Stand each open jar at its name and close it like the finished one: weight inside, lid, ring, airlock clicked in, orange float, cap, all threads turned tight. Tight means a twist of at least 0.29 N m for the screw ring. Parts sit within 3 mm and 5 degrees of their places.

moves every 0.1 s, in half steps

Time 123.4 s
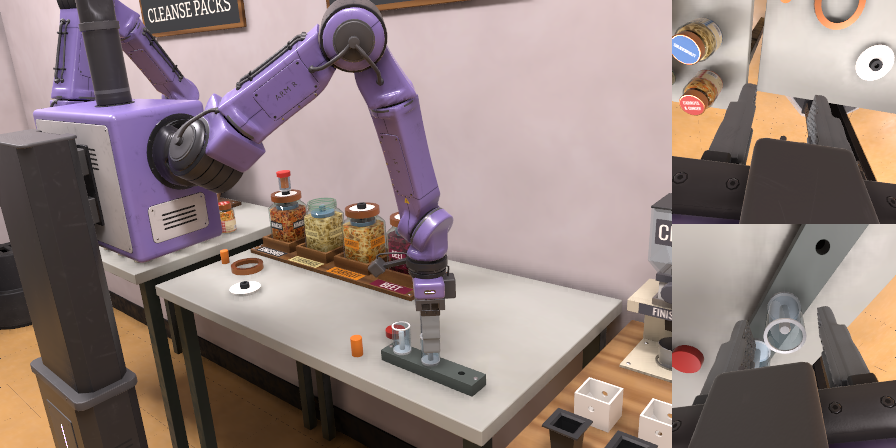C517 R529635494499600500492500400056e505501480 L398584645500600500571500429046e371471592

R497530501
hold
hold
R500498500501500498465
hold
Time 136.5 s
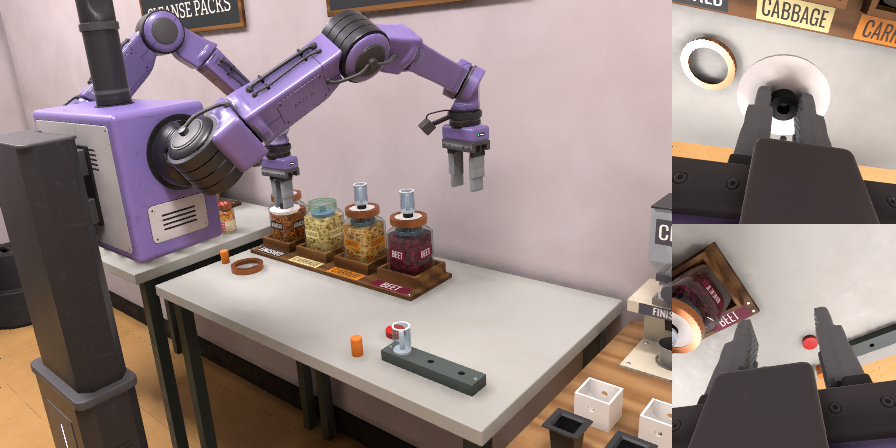C517 R561584565500600500548500412051e506505507 L457604631500600499571500429023e403492605

L580446574
L582452575
L577472571
L570498566
L550530547
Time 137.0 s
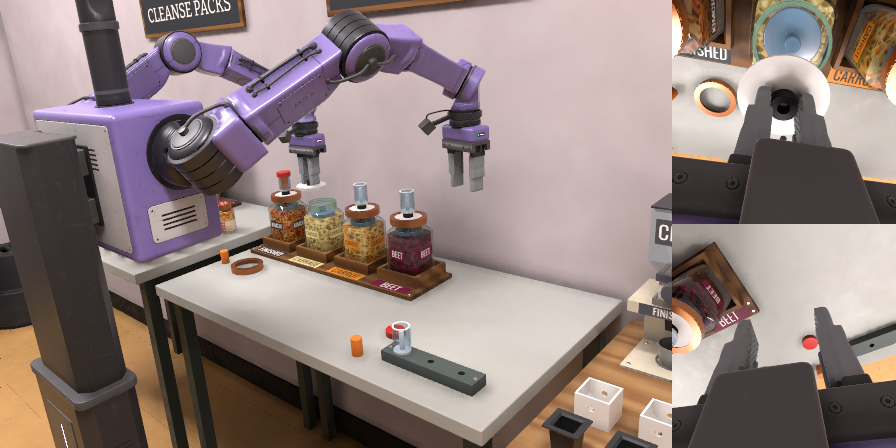C517 R561584565500600500548500412051e506505507 L475594648499600499571500429023e410505612

L530548527
L513540510
L506520502
hold
hold
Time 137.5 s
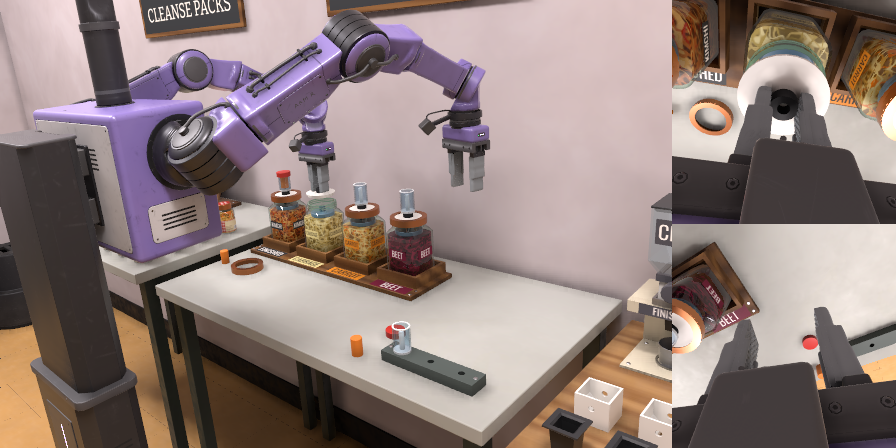C517 R561584565500600500548500412051e506505507 L480601653500600500571500429023e413513614

hold
L500518500
L500532500
L501538498
L500530500
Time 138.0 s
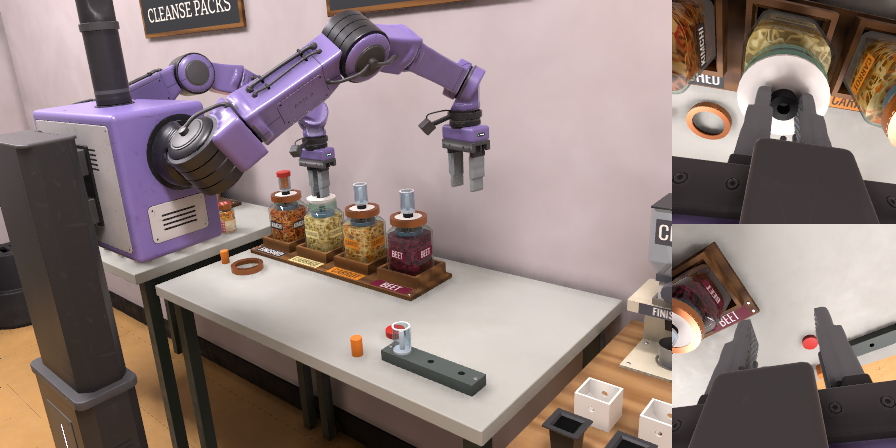C517 R561584565500600500548500412051e506505507 L480606653500600500571500429023e414516615

L500516500
hold
hold
L500504500500500500514
hold
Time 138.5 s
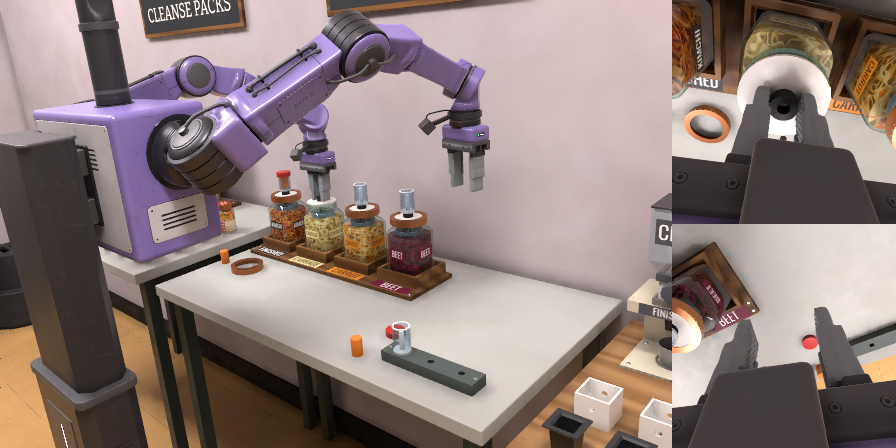C517 R561584565500600500548500412051e506505507 L480607653500600500571500429037e414517615

hold
L500498500
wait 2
L501484498
L499456497
L487438490
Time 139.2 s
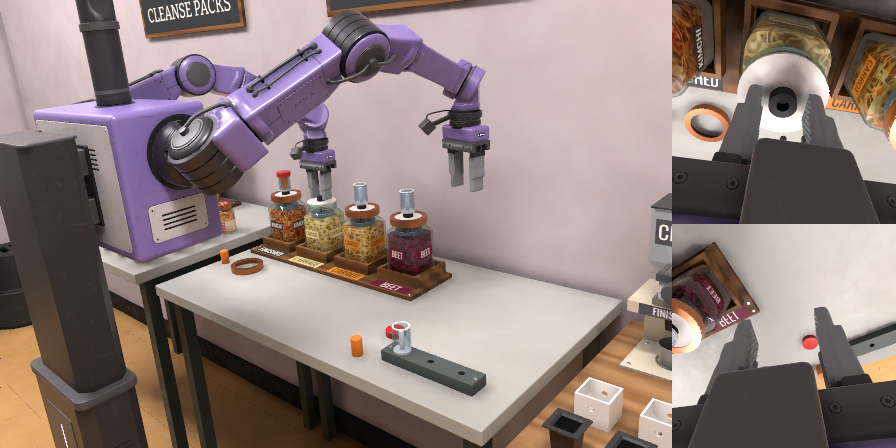C517 R562584565500600500548500412051e506505507 L480605653500600500571500429037e414515614

L467438475
L443468461
L420510452
L407550453500500500540
L403572458500500500540
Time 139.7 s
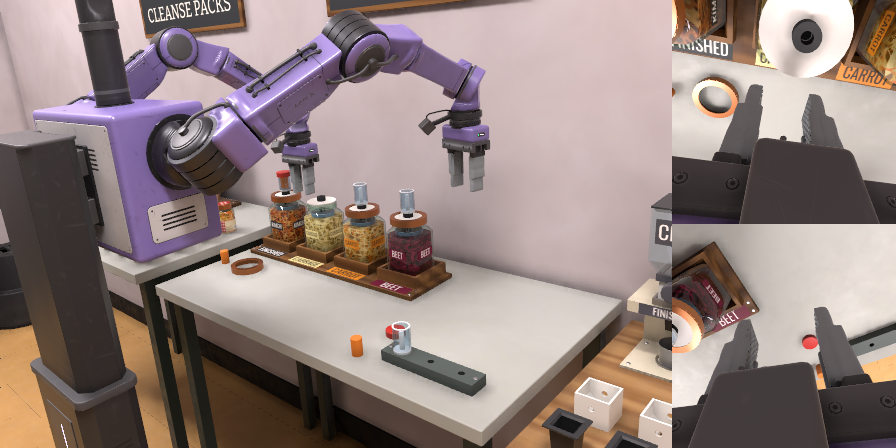C517 R561584565500600500548500412051e506505507 L467601645500600500571500429045e407499610

L403582467499500502540
L402586475499500502519
L403588484
L402588492
L400586500
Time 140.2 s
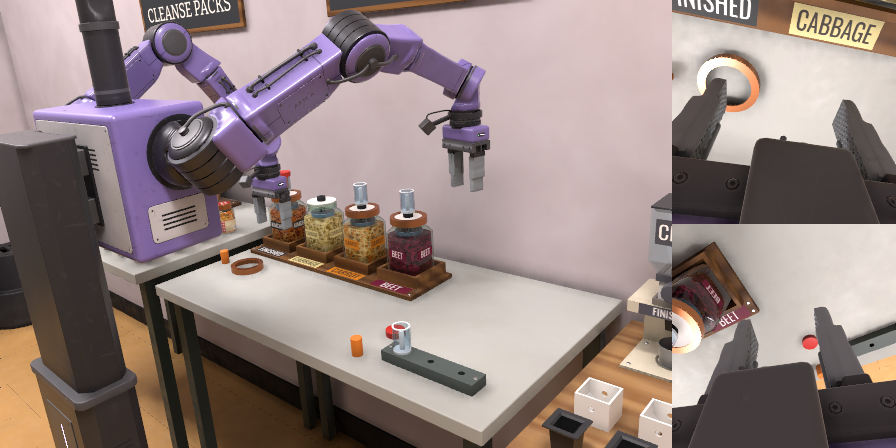C517 R562584565500600500548500412051e506505507 L446620639500600500571500429094e404498612

L399586508
L406578513
L420566515
L445546512
L471524507
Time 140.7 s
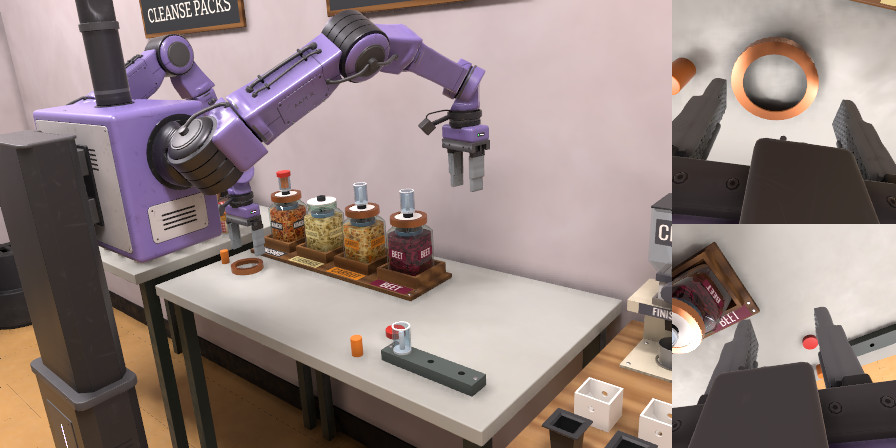C517 R561584565500600500548500412051e506505507 L427637642500600500571500429094e401504621

hold
hold
hold
hold
L500522500
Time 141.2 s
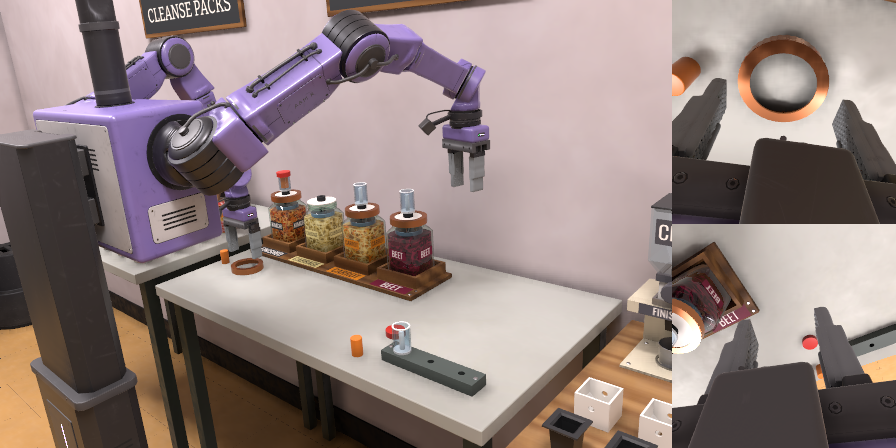C517 R562584565500600500548500412051e506505507 L425638642500600500571500429094e401505622

L498544499
L498558499
L499554502
L500536500
hold
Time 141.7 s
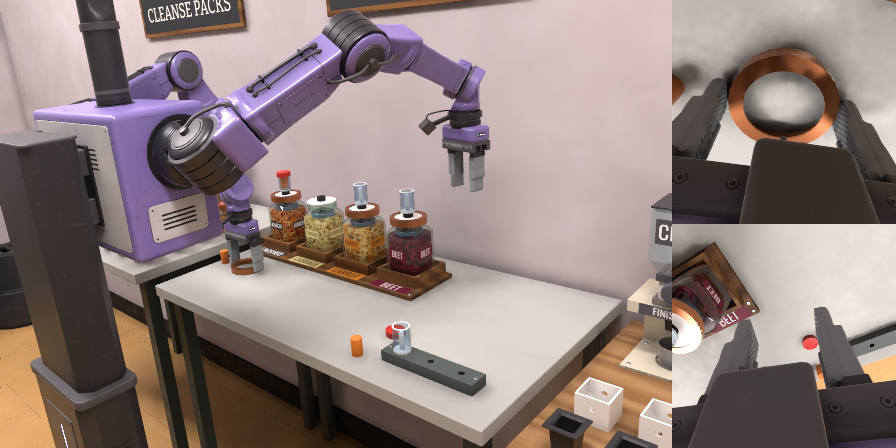C517 R562584565500600500548500412051e506505507 L425648642500600500571500429094e404514625

L500502500
L500498500500500500489
hold
hold
hold
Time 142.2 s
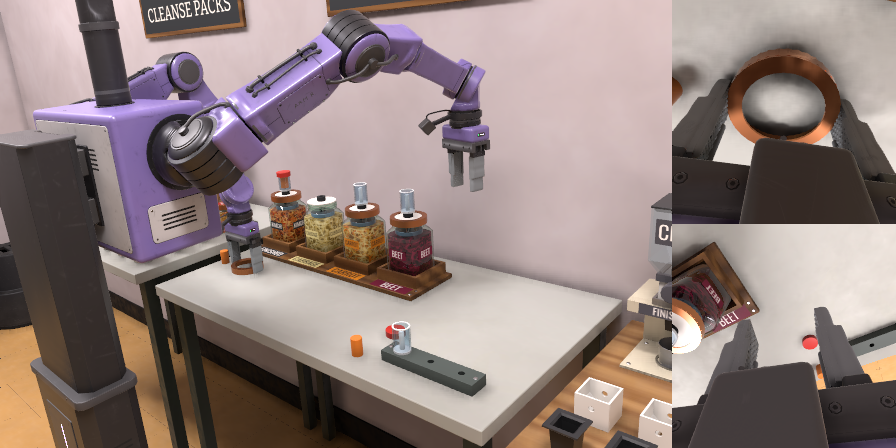C517 R562584565500600500548500412051e506505507 L425648642500600500571500429087e405514625

L500500500500500500495
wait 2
L500470500
L504438502500496500500
L512402503500486500500
L523384503500474500500
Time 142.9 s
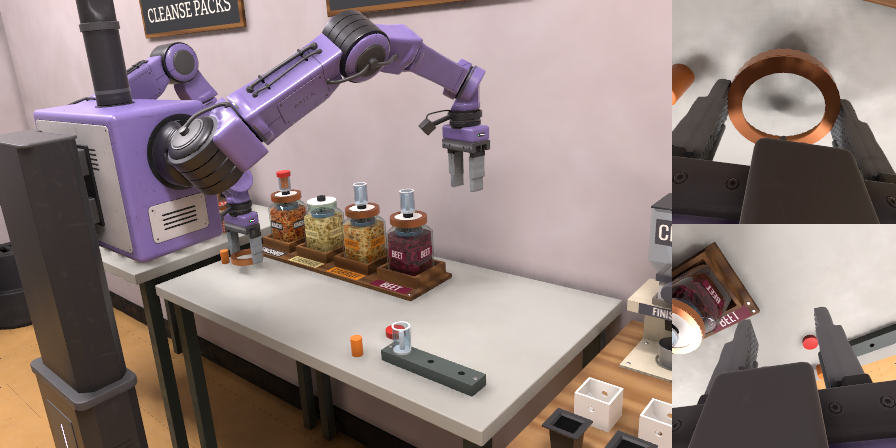C517 R562584565500600500548500412051e506505507 L426639643500600500573500431087e402506622

L537376505500456500500e475418451
L553380509500440500500
L568390513500422500500
L582398517500408500500
L594410518498396499500
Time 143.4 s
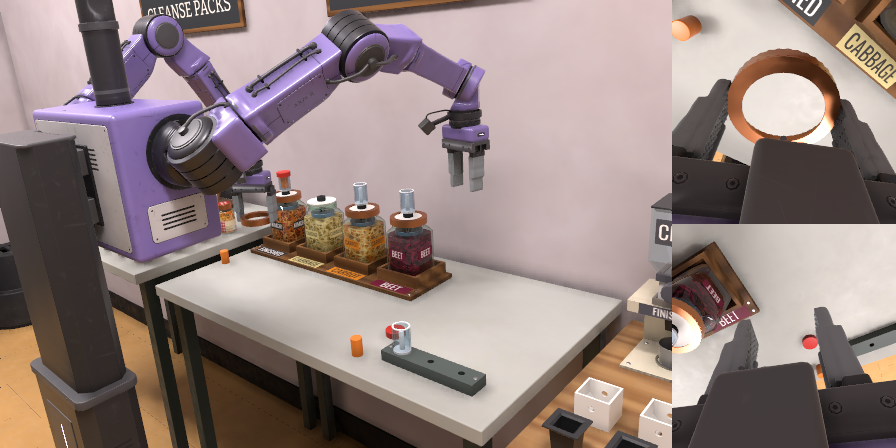C517 R561584565500600500548500412051e506505507 L436616644500600501594500467087e401492609

L601420518498388499500e542508450
L605430518498382499500e533518477
L606440520500380500500e526526500
L606446522501380498500e524536516
L604456521501380498500e526546521
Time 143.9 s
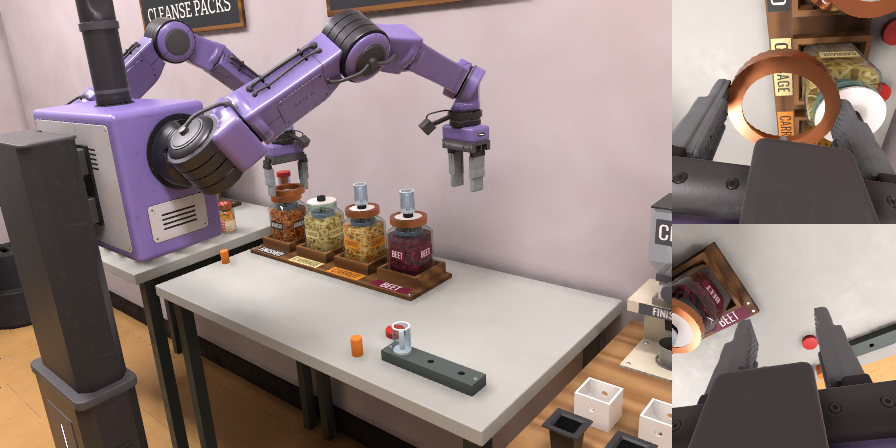C517 R562584565500600500548500412051e506505507 L461598649499600500580501560087e408496604

L600474520501384498500e535560521
L592496519502392501500e543576516
L570528514503420499500
L544550509501448498500
L520544504501476498500
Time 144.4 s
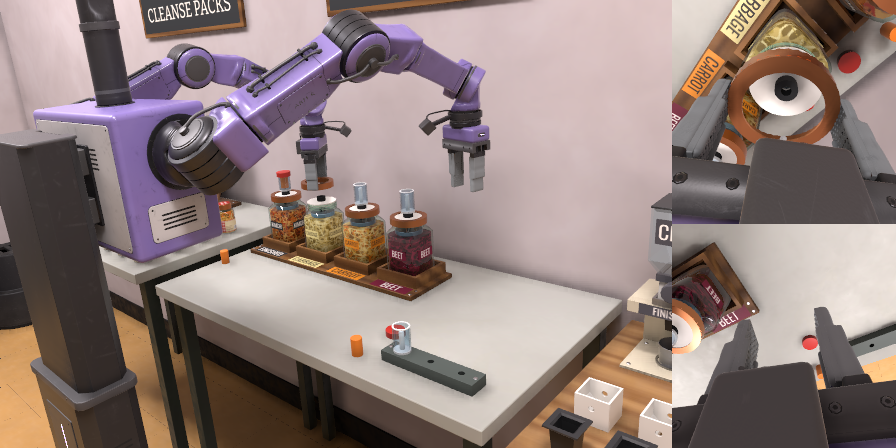C517 R562584565500600500548500412051e506505507 L479597652499600500524500597087e416511608

hold
hold
hold
hold
L500520500
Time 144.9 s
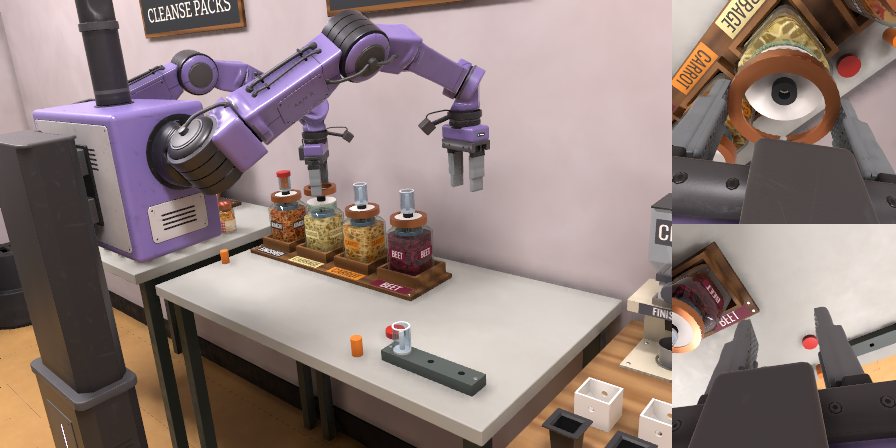C517 R561584565500600500548500412051e506505507 L480601653500600500517500599087e417514608

L500540500
L500546500
L500536500
L500518500
hold
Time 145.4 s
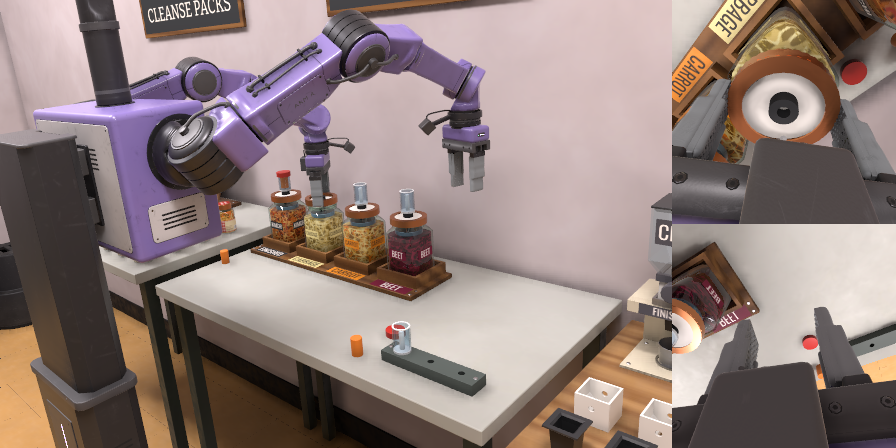C517 R562584565500600500548500412051e506505507 L480609653500600500517500599087e419518609

L500500500
L500500500
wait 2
L500504500
L500508500500504500504
L500508500500530500500
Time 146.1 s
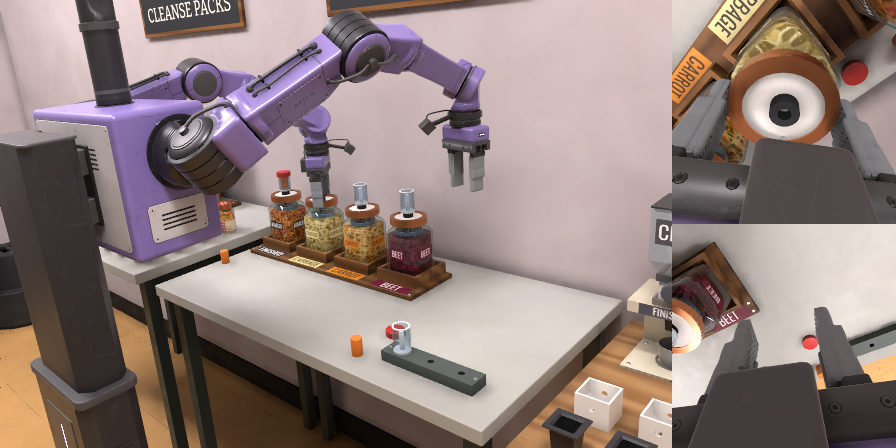C517 R561584565500600500548500412051e506505507 L481609653500600500518500598087e419518609

L500504500500562500500
L500506500500596500500
L500506500500616500500
L500506500500626500500
L499506502500628500500
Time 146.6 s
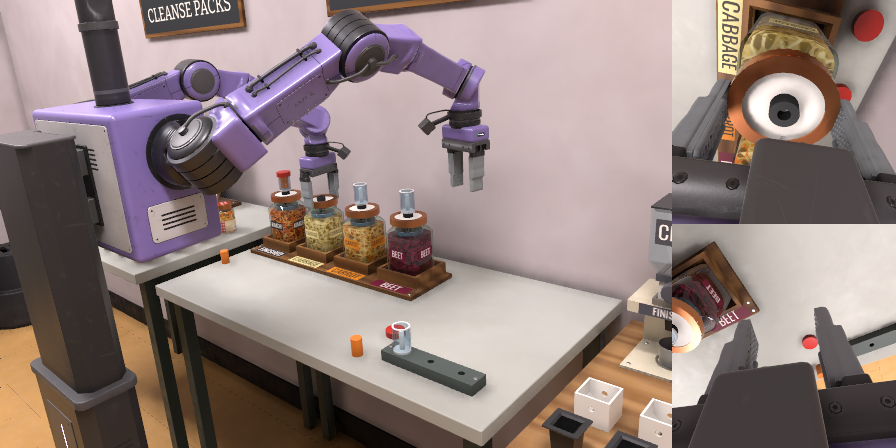C517 R561584565500600500548500412051e506505507 L480610653500600500577500564087e417518612

L499506502500628500500
L499506502500630500500
L501506503500630500500
L501506503500630500500
L502506501500630500500
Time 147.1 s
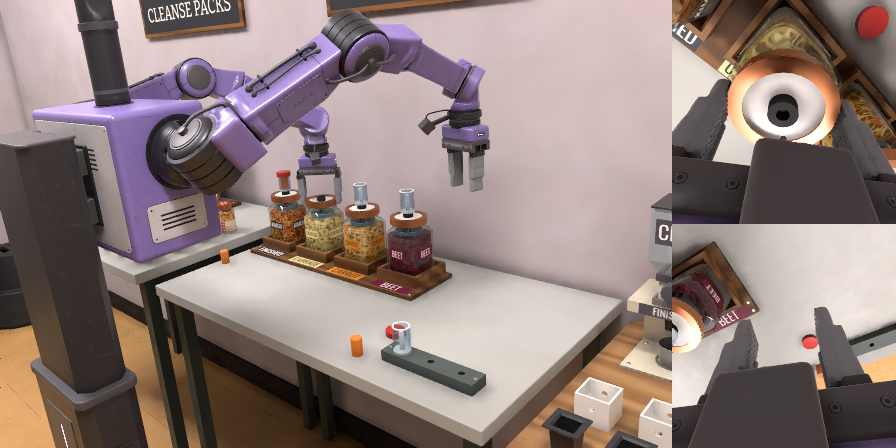C517 R561584565500600500548500412051e506505507 L480610653500600500596500471087e414519617

L502506501500630500500
L502506501500630500500
L502506501500628500500
L502506501500628500500
L502506501499630502500e485520526
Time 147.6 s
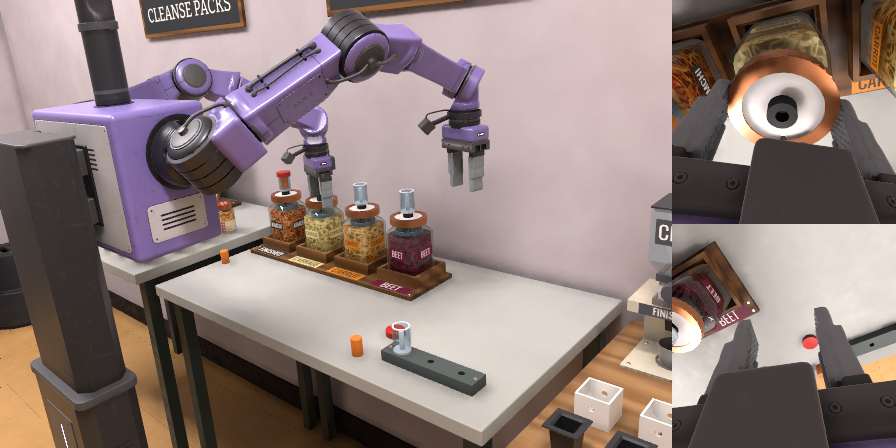C517 R561584565500600500548500412051e506505507 L480610653500600500527500404087e411520621

L502506501499630502500
L502506501500630500500
L503506499500630500500
L503506499500630500500
L503506499500630500500
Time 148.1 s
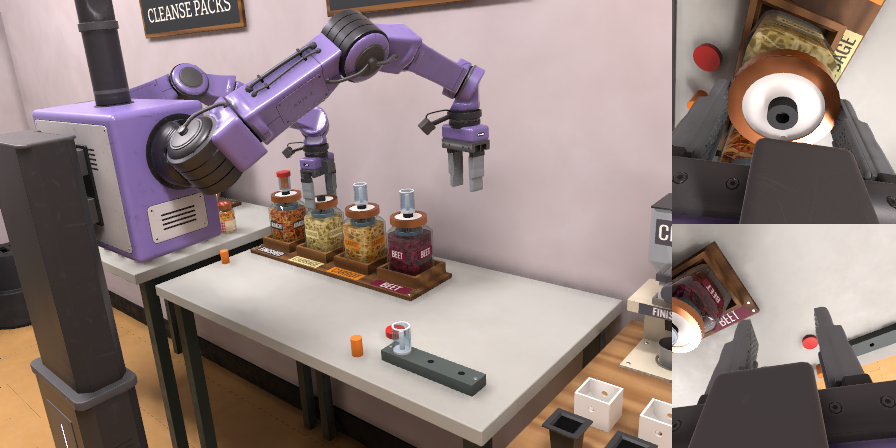C517 R561584565500600500548500412051e506505507 L480610653500600500434500425087e407523626

L503506499500630500500
L503506499500630500500
L503506499500630500500e486524518
L501506498500628500500
L501506498500628500500
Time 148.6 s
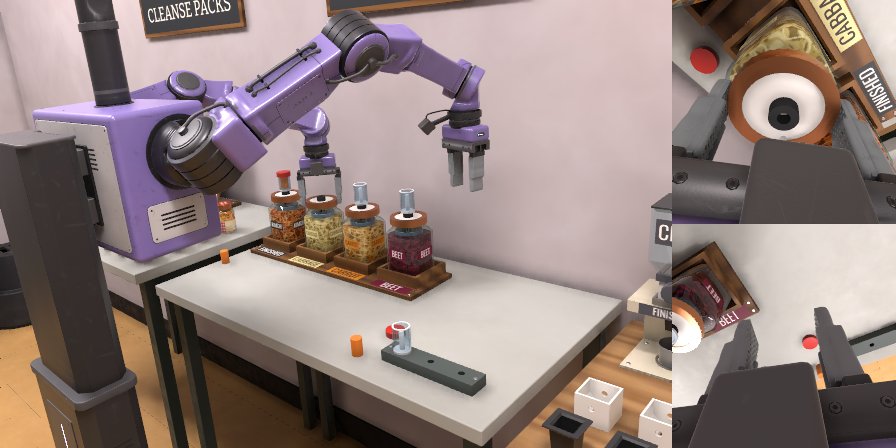C517 R561584565500600500548500412051e506505507 L480610653500600500401500515087e405527630

L501506498500630500500
L501506498500628500500
L501506498500612500500
L501506498500590500500e494522510
L501504498500556500500
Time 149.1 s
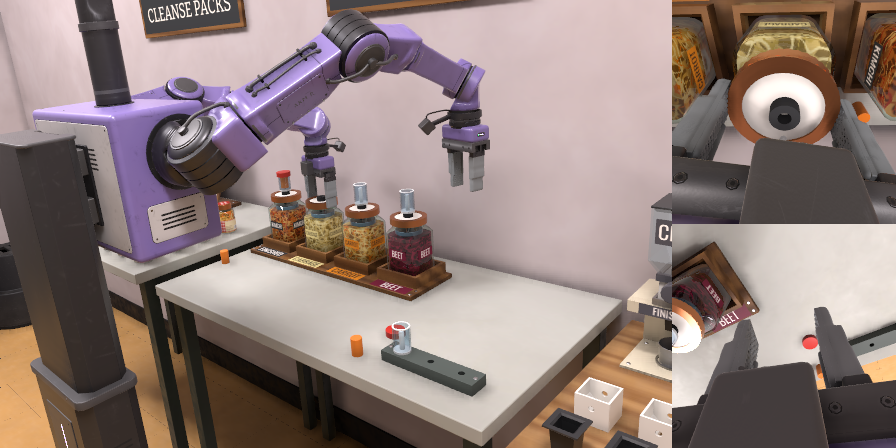C517 R561584565500600500548500412051e506505507 L481610653500600500450500587087e403531632

L501504498500528500500
hold
hold
hold
L500500500
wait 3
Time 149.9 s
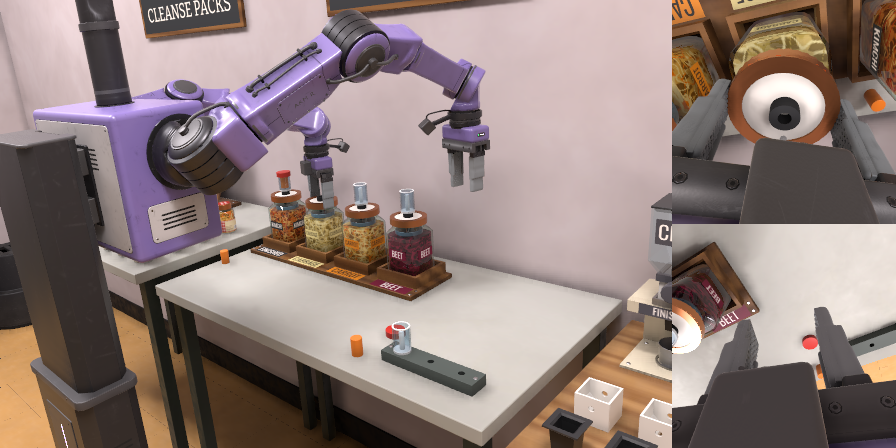C517 R561584565500600500548500412051e506505507 L481610653500600500461500592087e402532633

L500500500500500500510
hold
hold
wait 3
L500500500500484500500
L500502500500446500500
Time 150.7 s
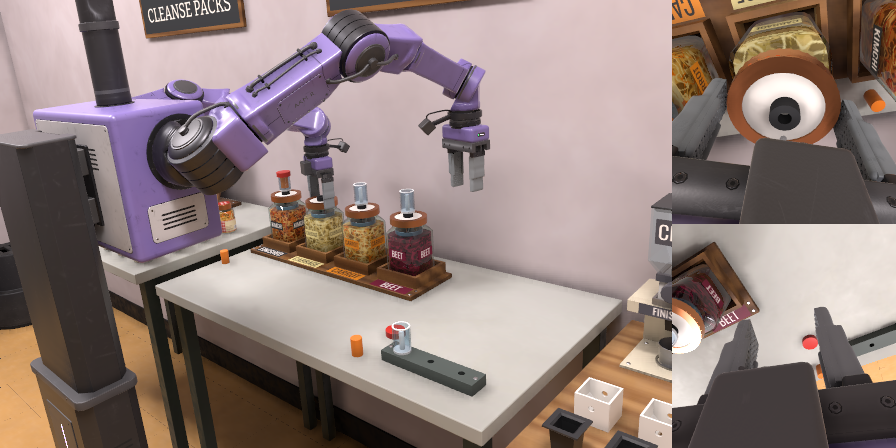C517 R561584565500600500548500412051e506505507 L481610653500600500459500591094e402532633

L498504499500408500500
L498504499500386500500
L499502497500378500500
L500500500500378500500
L500498500500378500500e508488490
